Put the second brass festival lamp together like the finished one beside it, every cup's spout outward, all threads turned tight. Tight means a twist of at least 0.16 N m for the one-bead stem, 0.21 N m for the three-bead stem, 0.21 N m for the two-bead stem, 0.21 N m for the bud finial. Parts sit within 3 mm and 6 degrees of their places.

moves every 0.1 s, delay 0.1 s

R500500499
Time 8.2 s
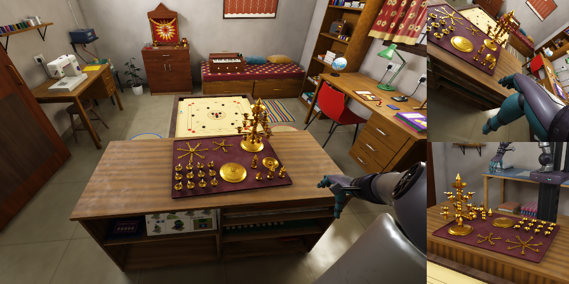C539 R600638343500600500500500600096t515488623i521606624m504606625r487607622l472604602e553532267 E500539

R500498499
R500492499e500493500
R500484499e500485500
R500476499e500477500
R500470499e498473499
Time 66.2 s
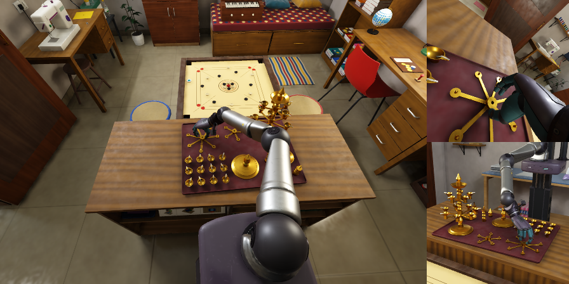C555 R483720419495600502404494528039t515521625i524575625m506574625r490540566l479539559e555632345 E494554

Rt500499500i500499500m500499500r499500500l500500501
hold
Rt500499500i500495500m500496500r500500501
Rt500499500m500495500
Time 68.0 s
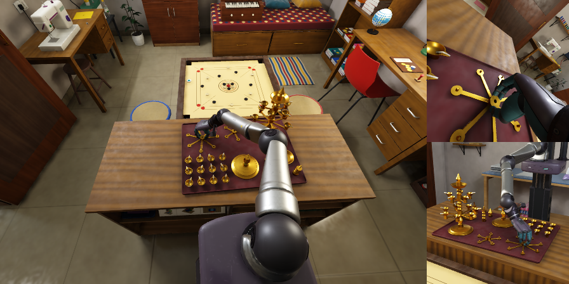C555 R483723419495600502404495528021t515525624i523562625m506561625r490540561l479540555e553634345 E494554

hold
Rr500501498l500501498
hold
R501494499
R500482499r499501499l500501499
R503465497t502517496i499489497m499491497
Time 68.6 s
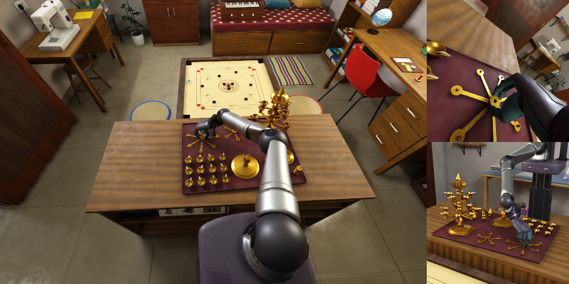C555 R484722419495600501404495528021t515525624i523562625m506561625r490541558l479541552e554634345 E494554

R506447494t501520495i499488497m499491496l500501499
R515439488t501521494i498488496m500490496r500501499
R524440480
R534448473r500502499
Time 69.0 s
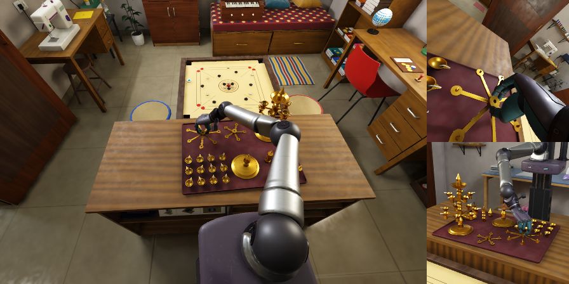C555 R486706417495600502404494528021t515525624i524561626m506560625r490542556l478542551e561624345 E494554

R542459466
R547468462
R550475459
R551478458
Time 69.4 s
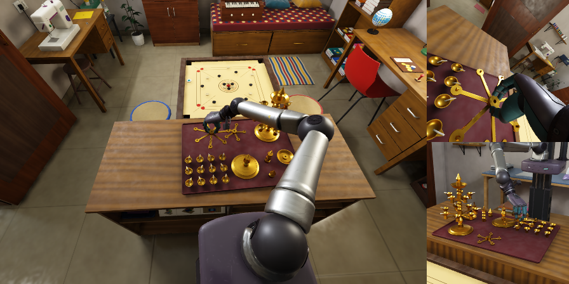C555 R500693406495600502404494528021t515525624i524561626m507560625r490543556l478542551e579610338 E494554

R552479457
R552480457
R551480458
R551480458
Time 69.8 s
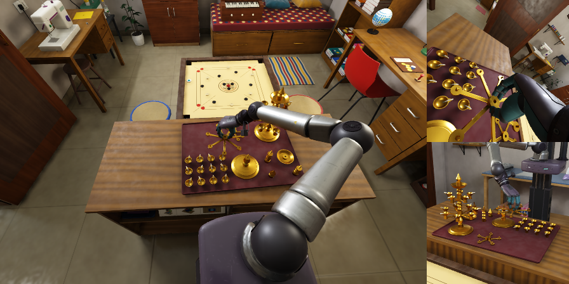C555 R517687392495600502404494528021t515525624i524561626m507560625r490543556l478542551e595602325 E494554

R551481458
R551487458
R550496459
R540508466
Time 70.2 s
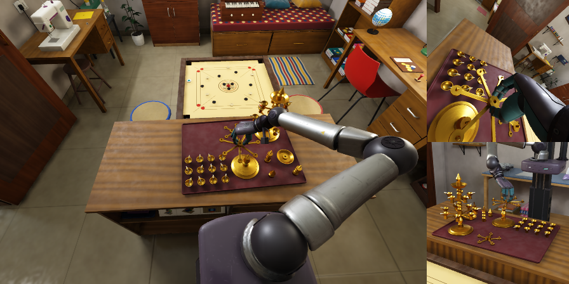C555 R534682378495600502404494528021t515525624i524561626m507560625r490543556l478542551e608596308 E494554

R526519477
R512521488
R504514496
hold
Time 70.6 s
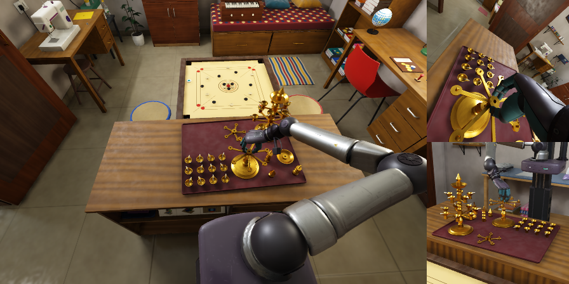C555 R543687371494600502404494528021t515525624i524561626m507560625r490543556l478542551e614599298 E494554

hold
hold
R499498499500499499500
R499500499
R499501500500499500500
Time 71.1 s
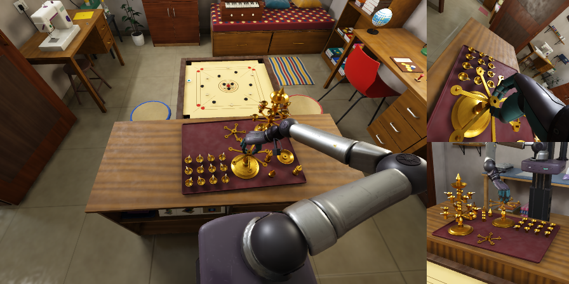C555 R543688371495600502404495527021t515525624i524561626m507560625r490543556l478542551e614600298 E494554

R499503499
R499503499
R499504499
R499505499
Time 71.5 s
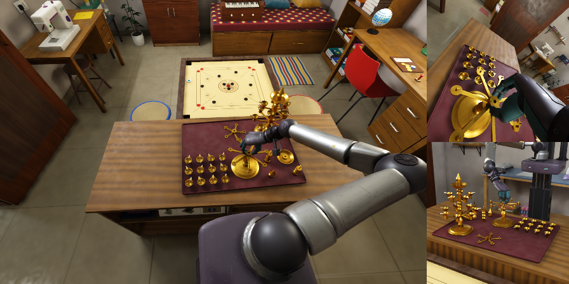C555 R543690371494600501404494527021t515525624i524561626m507560625r490543556l478542551e614601298 E494554

R499505499
R500505499
R500505499
R500505499
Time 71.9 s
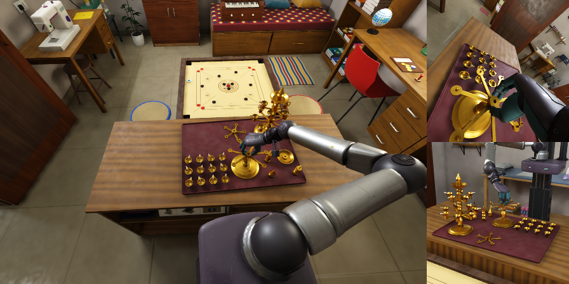C555 R543692371494600501404494527021t515525624i524561626m507560625r490543556l478542551e614603299 E494554

R499505499
R499505499
R499505499
R499505499
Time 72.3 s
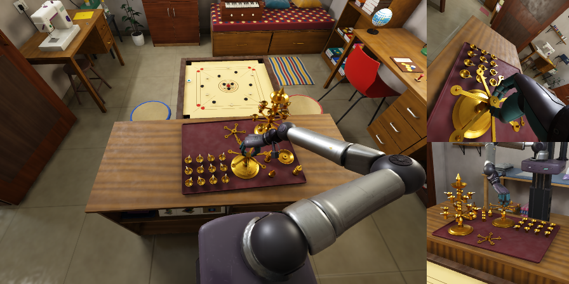C555 R543695371495600501404494527021t515525624i524561626m507560625r490543556l478542551e614604299 E494554

R499505499
R499504499
R500502499
hold
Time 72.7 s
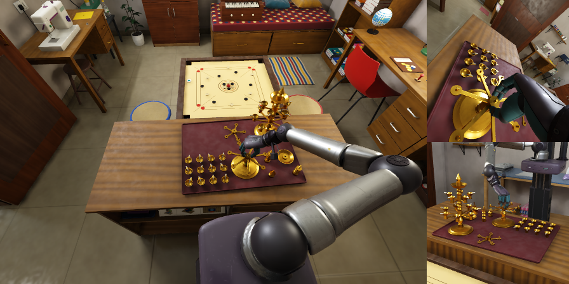C555 R543697371494600501404494527021t515525624i524561626m507560625r490543556l478542551e614606300 E494554

hold
R500500499t501516496i499492498m499493497
Rt500506499i500497499m500498499
Rt500499500i500501500m500501500
R499499499t500497500i499503500m500503500
Rt500495500i499505500m500505500
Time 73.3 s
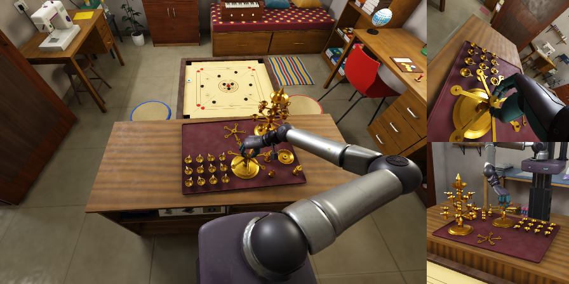C555 R543697371495600502404494527024t515523624i524563626m506561626r490543556l478542551e614606300 E494554

Rt500489499i500514499m500516499r500498503l501498502
Rt500493500i500511500m500513500r500499503l500499503
Rt500499500i500507500m500508500r500498506l500498506
Rt500503500i500501500m500501500r500499504l500499504
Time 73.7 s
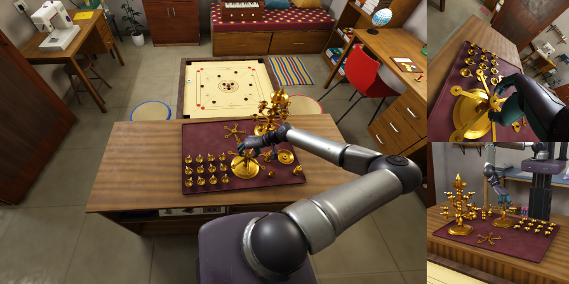C555 R543697371495600501404494527046t515515624i523575626m506576625r490542559l478541553e614606300 E494554

hold
Rr500500502l501500502
Rr500500502
Rr500500502
Rr500500502l500500501
Rl500500501
R500493499500499500500t500503500i500498500m500499500r500499501
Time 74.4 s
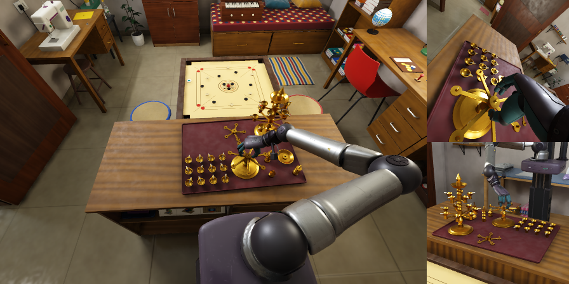C555 R543697371495600501404494527043t515518624i523575626m506576625r490541565l479539559e614606300 E494554

R500482499500498500500t501507499i500496499m500497499r500500499l500500499
R503471500500491499500t500501500i501500500m500499500r500500501l500500501
R506465501500481499500i500501500r500500501
R510468503500470499500
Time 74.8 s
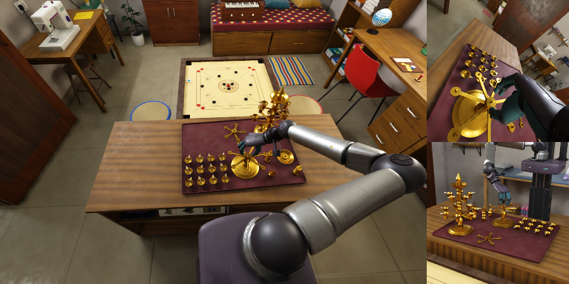C555 R543691371495600501402495521037t515521624i524573625m506574625r490541565l478539559e614603300 E494554

R513477504500462500500i500501500
R514488504500459500500t500499500
R515496504500457500500
R515501503500457499500
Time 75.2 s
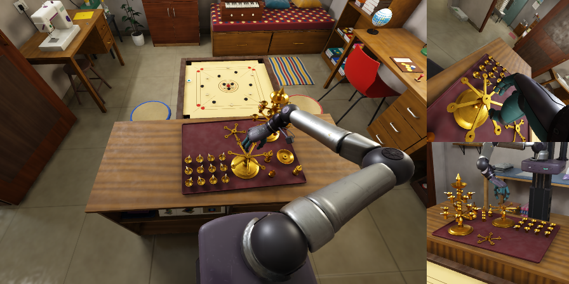C555 R548684373495600500402495479040t515519624i524575625m506574625r490540566l478539560e611604305 E494554

R515503503500457499500
R514505503500457499500
R514505503500458499500e474508533
R514506504501458499500
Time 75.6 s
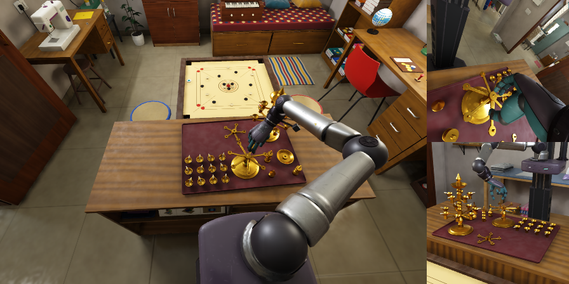C555 R553685374496600498424496435040t515519624i524575625m506574625r490540566l478539560e604607316 E494554

R515505504501457499500
R515505503501457499500
R515505503501457498500
R514505503501457499500e477487520
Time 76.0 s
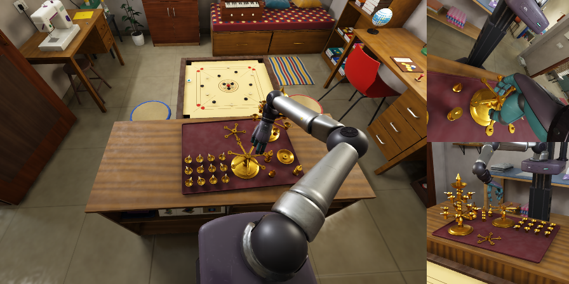C555 R558687375498600498465497406041t515519624i524575625m506574625r490540566l478539560e596608325 E494554

R515505504501457499500e478484518
R515504504501457499500e480478514
R515504503501458499500e482476511
R515504503500458500500
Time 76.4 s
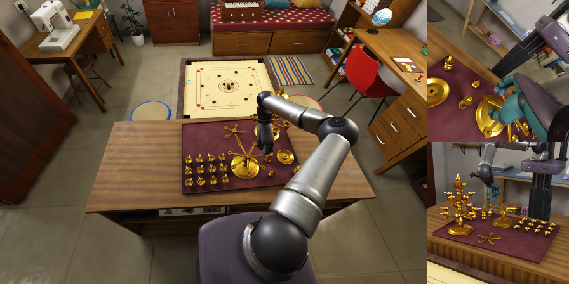C555 R564689377500600499514499401041t515519624i524575625m506574625r490540566l478539560e589604331 E494554

R515505503500457500500
R515505503500457500500
R515506503501457500500
R515506503501458501500
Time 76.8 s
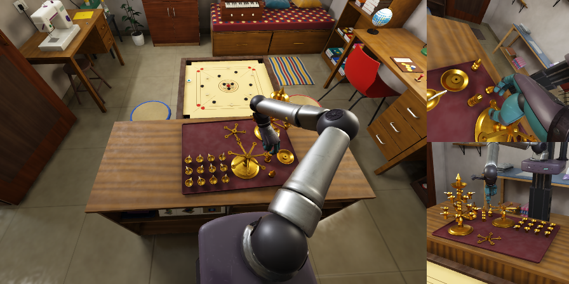C555 R569691378500600499560499420041t515519624i524575625m506574625r490540566l478539560e586597332 E494554

R515508503501458501500
R514510503501461500500
R511513502500467500500
R507513501500477500500
